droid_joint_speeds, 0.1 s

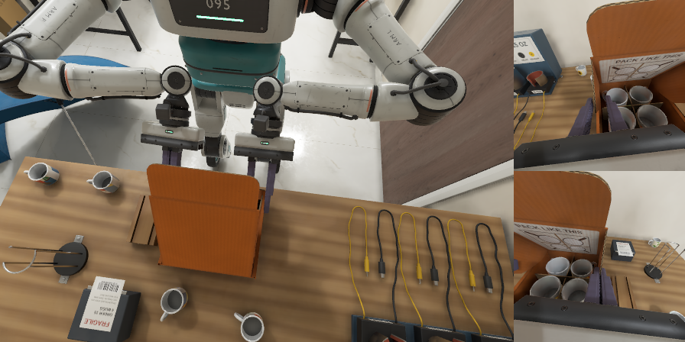R joints 87 28 -105 132 -157 99 110, 493 -91 975, 84 -4 -54, -6 -100 -3, 2. L joints 89 37 -106 135 -158 91 106, 497 121 976, 84 0 -55, 2 -100 3, 30. Torso joints 366. Base. Camera 629 123 1559, -35 -2 -94, -11 99 2

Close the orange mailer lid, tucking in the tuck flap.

[0.00, 0.00, 0.00, 0.00, 0.00, 0.00, 0.00, 1.00, 0.09, 0.03, 0.11, 0.07, 0.25, 0.04, -0.07, 0.77, 0.000, 0.000, 0.000, 0.00]
